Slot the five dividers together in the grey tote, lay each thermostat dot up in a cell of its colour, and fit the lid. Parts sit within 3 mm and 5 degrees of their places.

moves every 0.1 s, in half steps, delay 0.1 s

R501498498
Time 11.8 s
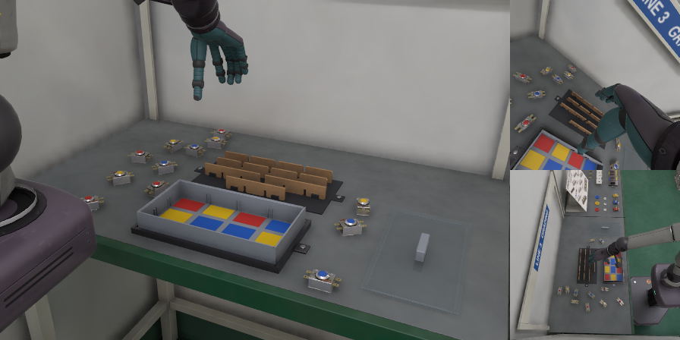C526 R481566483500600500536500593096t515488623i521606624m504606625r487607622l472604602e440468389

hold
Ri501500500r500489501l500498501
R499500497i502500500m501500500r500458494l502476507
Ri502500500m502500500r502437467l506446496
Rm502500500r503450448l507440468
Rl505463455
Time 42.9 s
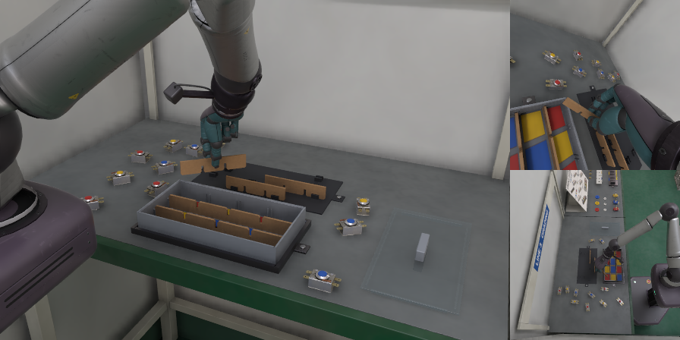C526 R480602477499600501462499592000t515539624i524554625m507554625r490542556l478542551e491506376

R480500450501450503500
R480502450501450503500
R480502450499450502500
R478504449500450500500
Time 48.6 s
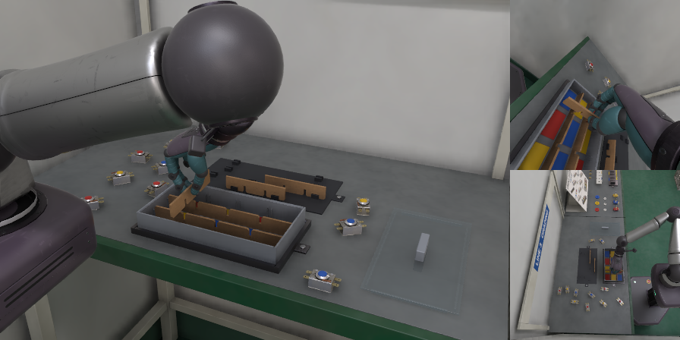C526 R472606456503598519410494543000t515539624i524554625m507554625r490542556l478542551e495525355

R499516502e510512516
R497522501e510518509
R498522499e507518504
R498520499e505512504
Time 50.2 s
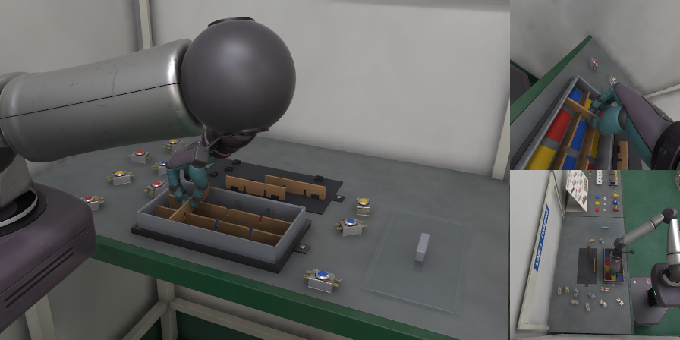C526 R471613456500599514410494543000t515539624i524554625m507554625r490542556l478542551e498529359

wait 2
R498498499500498500500
R496494499
R496492501500496500500
R494494500
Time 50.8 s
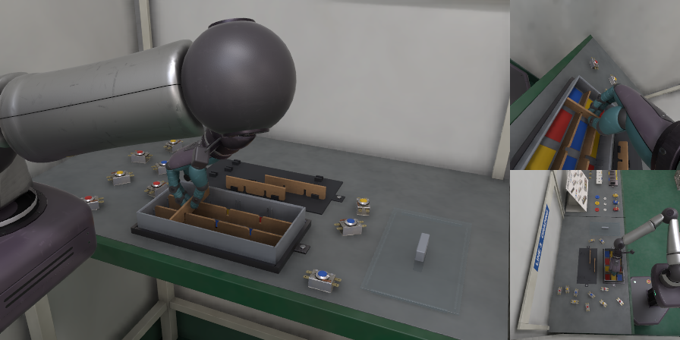C526 R471613456500599514410494543000t515539624i524554625m507554625r490542556l478542551e498529359

hold
hold
R501502498
R503504499500502500500
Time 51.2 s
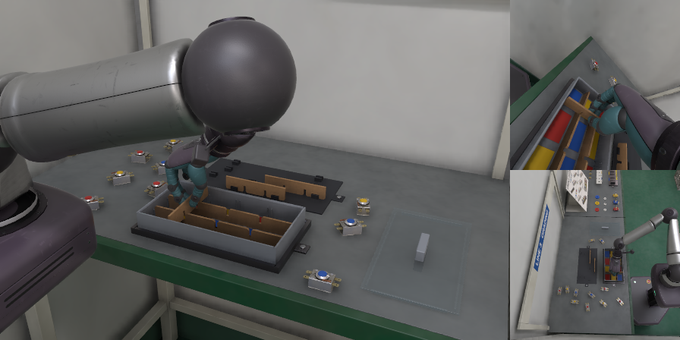C526 R471613456500599514409494542000t515539624i524554625m507554625r490542556l478542551e498529360

R503506499
R500508500
hold
hold
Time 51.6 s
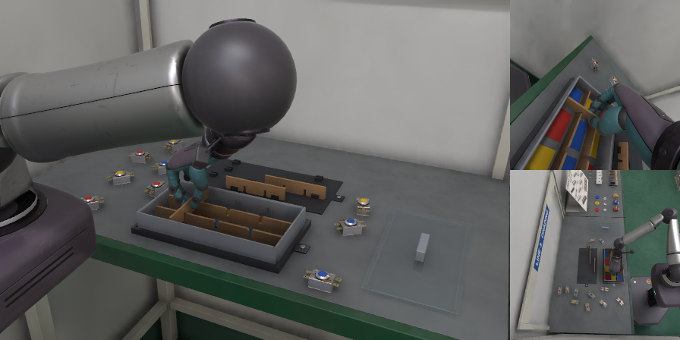C526 R471614456500599514410494542000t515539624i524554625m507554625r490542556l478542551e498529360

hold
hold
R498508499
R500516500
R500518500
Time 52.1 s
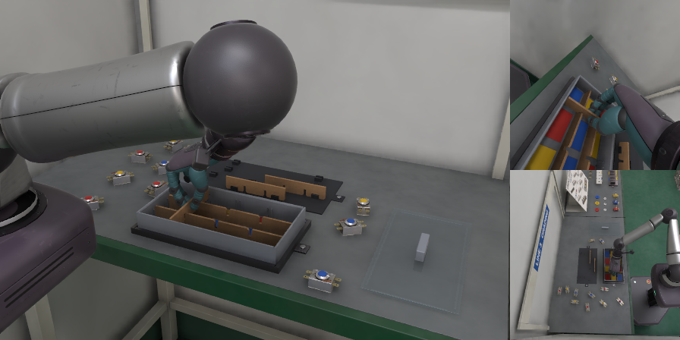C526 R471614456500599514410494542000t515539624i524554625m507554625r490542556l478542551e498530360

R500516500t501506499i499497499m499497499
Rt500502500i500499500m500499500
Rt500499500i500501500m500501500
Rt500497500i500503500m500503500
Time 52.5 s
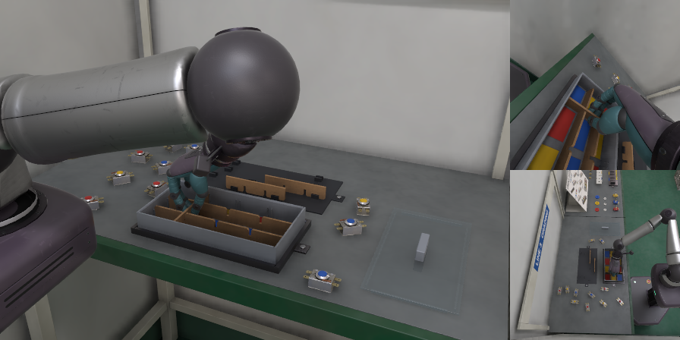C526 R471617456500599514410494542001t515539624i524554625m506555626r490542556l478542551e499531361

Rt500495500i500505500m500505500
Rm500504500
Ri500504500m500504500r500499504l500500502
Rt500498500l500499503
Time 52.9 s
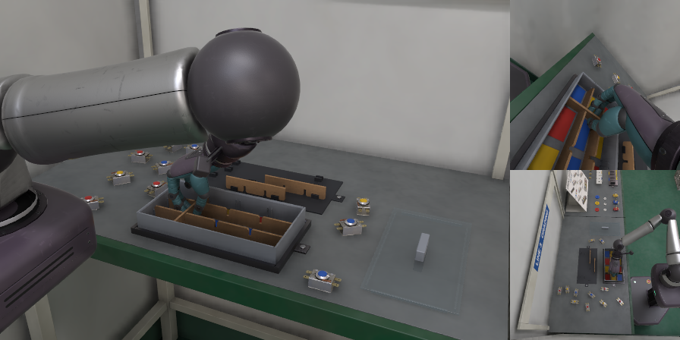C526 R472617456500599514410494542010t515534624i524559625m507559626r490542556l478542551e499531361

hold
Rr501498504l501498505
hold
Rr500498503l500500503
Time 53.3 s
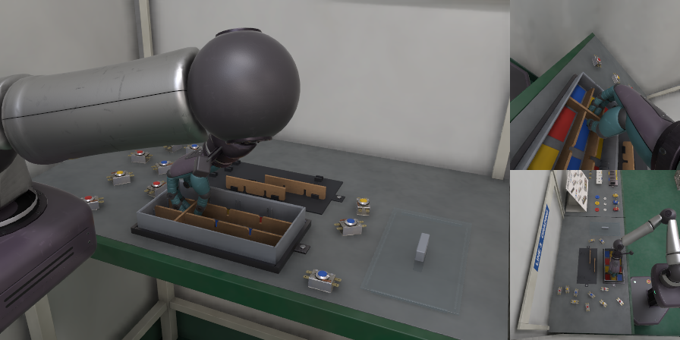C526 R471617456500599514410494542014t515533624i524561625m506562626r490540562l478540556e499531361

Rr500500502l500500502
hold
Rr500501501
Rr500501501
hold
R498486499r500500501
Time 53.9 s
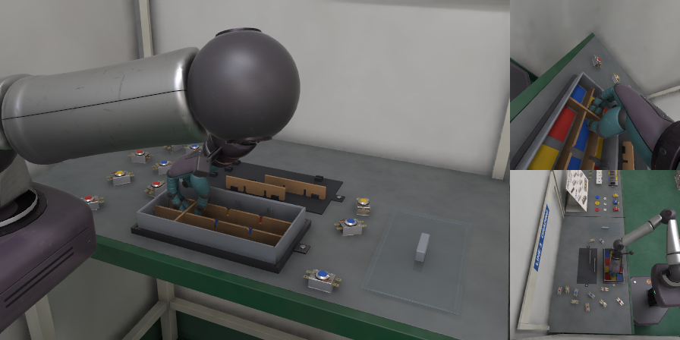C526 R471617456500599514410494542014t515533624i524561625m506562626r490540565l478539559e499531361

R498462499
R504446501500508500500
R517444507497522501500
R529454515497536501500
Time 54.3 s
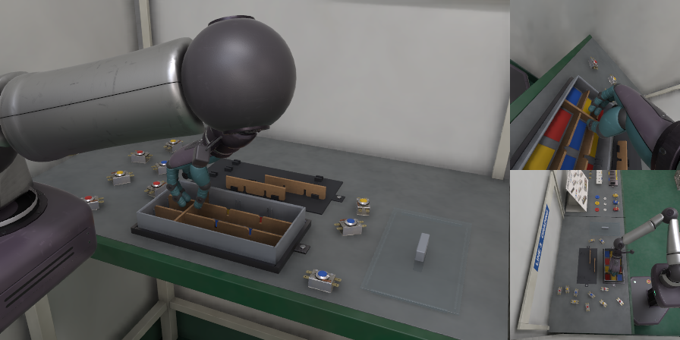C526 R472612457500599514411494544014t515533624i524561625m506562626r490540566l478539559e498528360

R541466523496544501500
R547476530496548501500
R551482531496548501500
R553486531497548501500
